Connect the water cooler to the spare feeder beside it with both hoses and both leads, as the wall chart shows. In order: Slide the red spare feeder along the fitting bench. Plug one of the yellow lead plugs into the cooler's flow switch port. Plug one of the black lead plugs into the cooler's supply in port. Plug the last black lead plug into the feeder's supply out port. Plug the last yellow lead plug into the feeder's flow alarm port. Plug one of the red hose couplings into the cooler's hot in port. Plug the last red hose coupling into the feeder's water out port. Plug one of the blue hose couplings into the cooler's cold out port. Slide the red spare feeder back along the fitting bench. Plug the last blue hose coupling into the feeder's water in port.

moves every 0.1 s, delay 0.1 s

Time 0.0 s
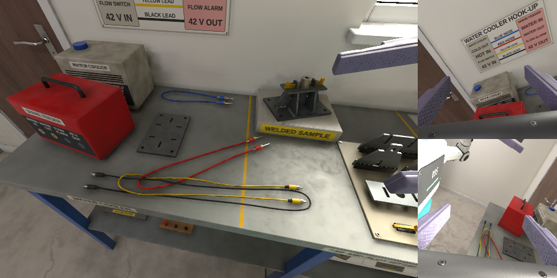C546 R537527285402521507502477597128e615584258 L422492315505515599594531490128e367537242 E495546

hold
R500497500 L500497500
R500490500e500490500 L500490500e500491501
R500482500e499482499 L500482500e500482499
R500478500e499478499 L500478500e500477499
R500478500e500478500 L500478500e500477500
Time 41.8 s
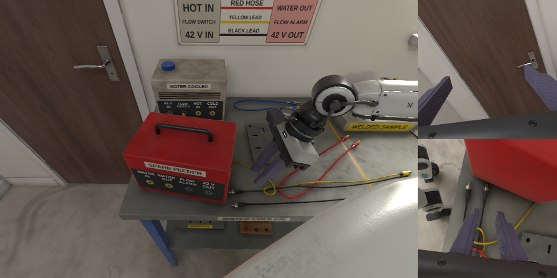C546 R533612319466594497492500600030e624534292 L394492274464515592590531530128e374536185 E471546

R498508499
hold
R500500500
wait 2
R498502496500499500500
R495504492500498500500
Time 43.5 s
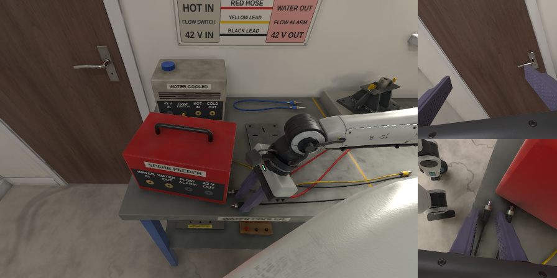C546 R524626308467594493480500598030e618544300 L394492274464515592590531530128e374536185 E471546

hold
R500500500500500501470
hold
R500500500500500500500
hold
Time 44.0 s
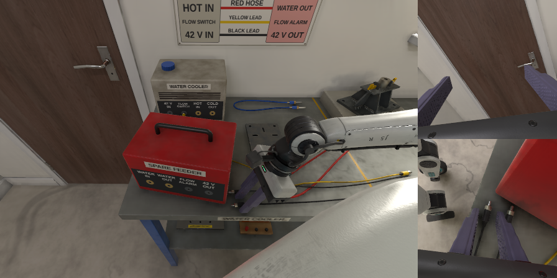C546 R523627308466594493480500598030e618544300 L394492274464515592590531530128e374536185 E471546

hold
hold
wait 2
R500493500
R501486502
R505479507500503500500
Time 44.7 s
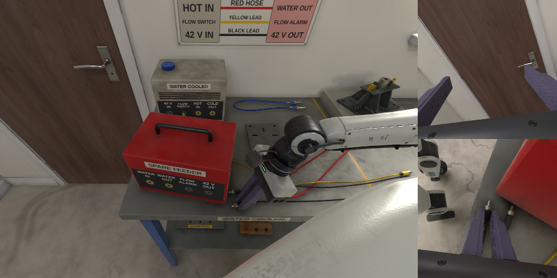C546 R523625308466594493480500598011e618544300 L394492274464515592590531530128e374536185 E471546

R510475515500507500500
R517476529500514500500
R522480540500520500500
R521483542500524500500
R518484540500526500500
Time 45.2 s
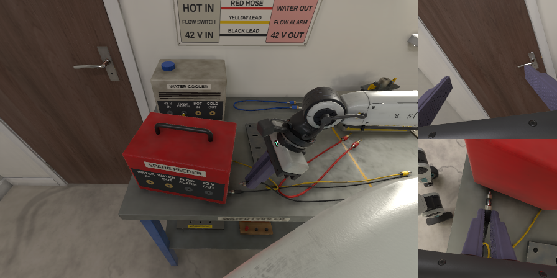C546 R530614320465594500500500600011e623536294 L394492274464515592590531530128e374536185 E471546

R514485536500527500500
R511486534500528500500
R509487534501528499500
R505488533501527499500
R500490533501527500500
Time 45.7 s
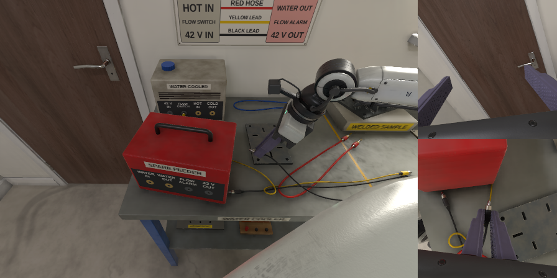C546 R538605340470594516549501587011e624534292 L394492274464515592590531530128e374536185 E471546

R496493533500528500500
R491496534500528500500e480516528
R486499535501527500500e474516531
R481500535501527500500e468518533
R476502534500527500500e460520535
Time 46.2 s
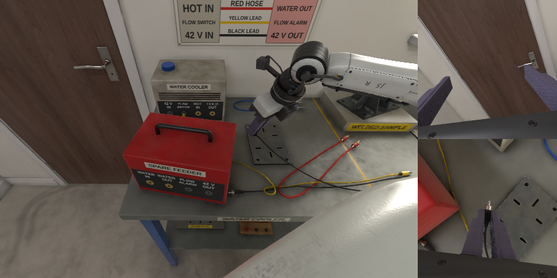C546 R535602358482594529586501551011e614542305 L394493274464515592590531530128e374537185 E471546

R467503532500526500500e451519536
R458505528501523500500e442516535
R451505521501517500500e442512529
R447505515501511500500
R446505511501508500500
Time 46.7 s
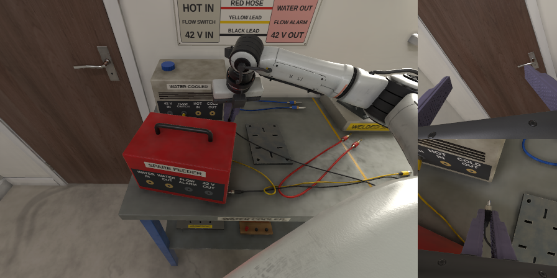C546 R515604374496594533600500509011e587551323 L394492274464515592590531530128e374536185 E471546

R445506508501506500500
R444506508501503500500
R445507507501502500500
R447506507501501501500
R450507506
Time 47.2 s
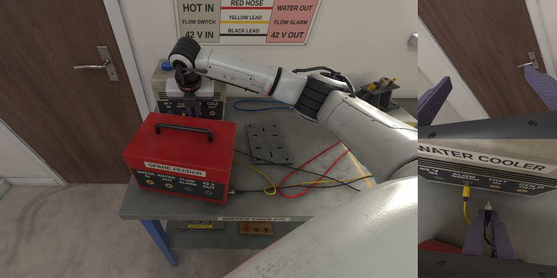C546 R486607379501594534600499499011e555553330 L394492274464515592590531530128e374536185 E471546

R458506505
R467505504
R477503503
R486502502
R493501501
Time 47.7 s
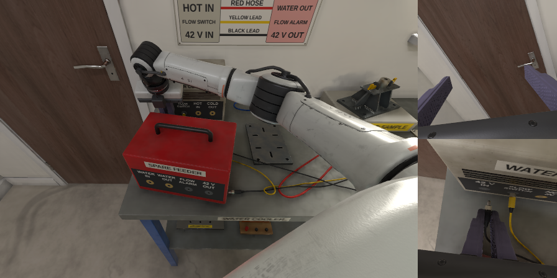C546 R465609382501594534600500498011e533551326 L394492274464515592590531530128e374536185 E471546

R498501500
hold
hold
hold
R500500500
R500502503
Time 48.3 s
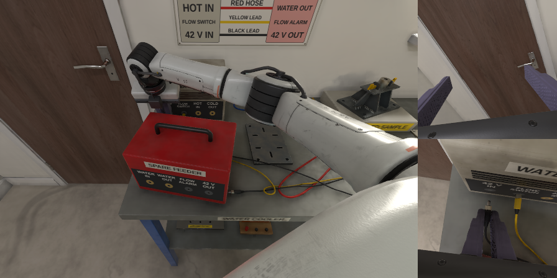C546 R464610382500594535600500499011e531551326 L394492274464515592590531530128e374536185 E471546

R500508508
R500511511
R500507511
R500502509
R499499508
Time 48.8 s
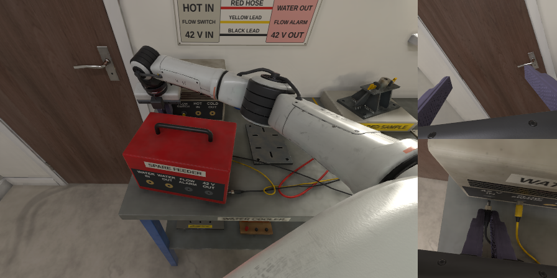C546 R464613386500594534600500499011e529551325 L394492274464515592590531530128e374536185 E471546

R500500508
R500500509
R500500510
R501500512
R501500513
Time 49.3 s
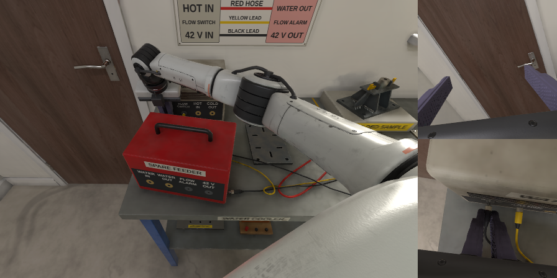C546 R463613389500594533600500499011e525550324 L394492274464515592590531530128e374536185 E471546

R501500512
R501500509
hold
hold
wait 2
R500500504
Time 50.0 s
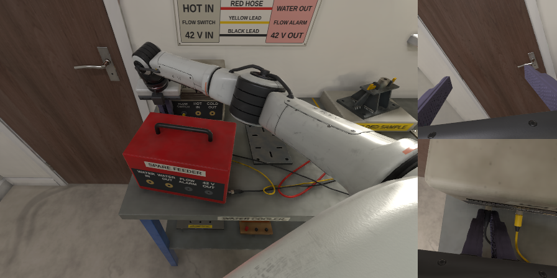C546 R463613390500595532600500499011e523549323 L394492274464515592590531530128e374537185 E471546

R500500500
R500500499
hold
hold
hold
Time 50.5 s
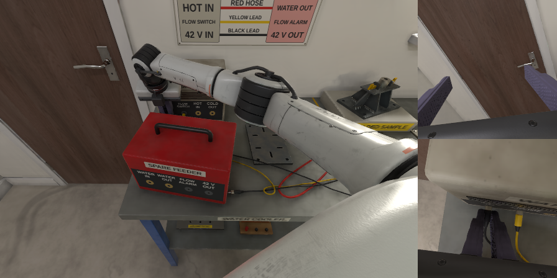C546 R463613389500594534600500499011e526550324 L394492274464515592590531530128e374536185 E471546

hold
R500500499500500500519
R500500500
hold
R500500501
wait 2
R500499500
hold
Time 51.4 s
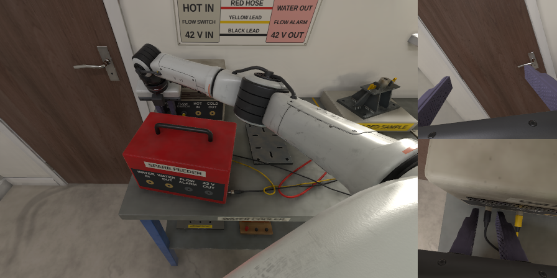C546 R463613389500594534600500499030e525550324 L394492274464515592590531530128e374536185 E471546

hold
hold
R500493497
R501485494
R506477491
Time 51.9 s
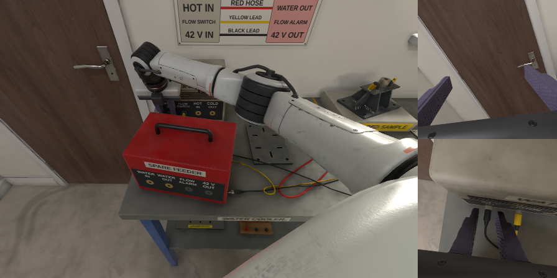C546 R463611389500594535600500499030e526550324 L394492274464515592590531530128e374536185 E471546

R514474488499499500500
R530478486499497500500
R545485485498496500500
R553490485498495499500
R553492486498493499500
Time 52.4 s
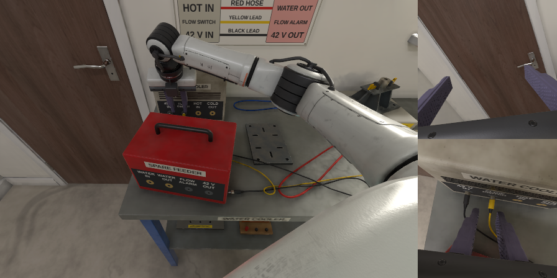C546 R478600382498594534600501503030e545549330 L394492274464515592590531530128e374537185 E471546

R552493486498491499500
R553494485499489499500
R553494485499486500500
R553495485499485500500
R553495485499484500500
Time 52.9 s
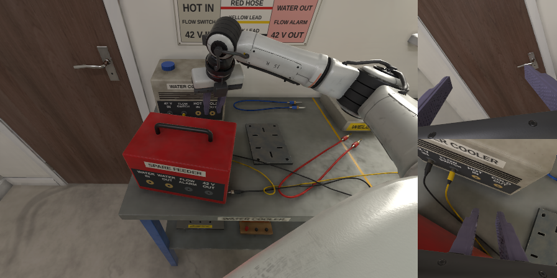C546 R507596374492594533597500524030e578549327 L394492274464515592590531530128e374537185 E471546

R552496484499483499500
R550496482500481500500
R547497478500478500500
R539499471500476500500
R529501466500474500500
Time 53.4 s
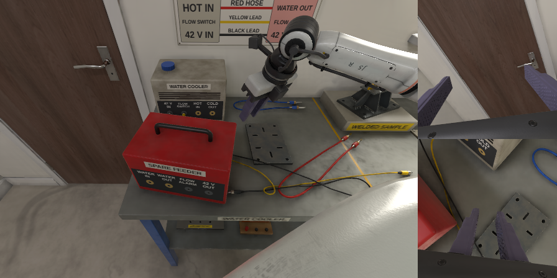C546 R534594364480594529582500557030e609543310 L394492274464515592590531530128e374537185 E471546

R519504464500473501500
R510505462499472501500
R506506461499472501500
R503508460500473501500
R498512459500473501500
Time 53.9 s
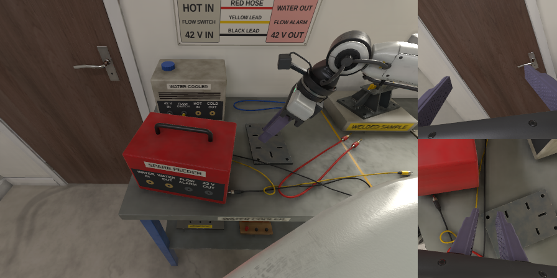C546 R541596343467593516544500590030e625533291 L394492274464515592590531530128e374536185 E471546

R493516459500473501500
R484522461500475501500
R476527463500478501500
R476528471500484501500
R482526481499489501500
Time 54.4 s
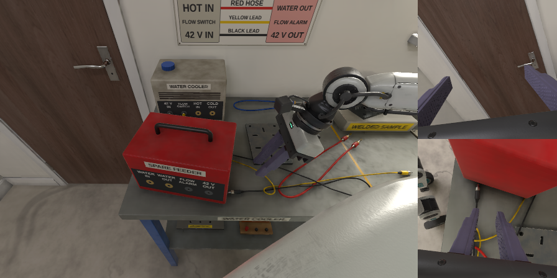C546 R533608322462592500499500600030e626531288 L394492274464515592590531530128e374536185 E471546

R489521490499494500500
R494516496500498500500
R498509498
hold
hold
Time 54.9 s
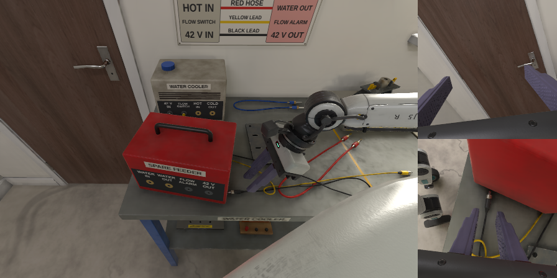C546 R529616318461592497492500600030e623536293 L394492274464515592590531530128e374536185 E471546

hold
R496503500
R492508500
R489512500500501500500
R489514500
R490514499500501500500
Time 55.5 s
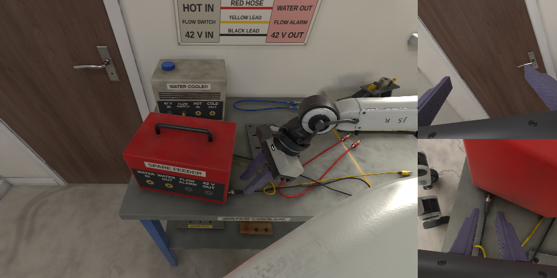C546 R526619318461592497492500600030e621539296 L394492274464515592590531530128e374536185 E471546

R492514499
R494511500
R496507501
R498504500
hold
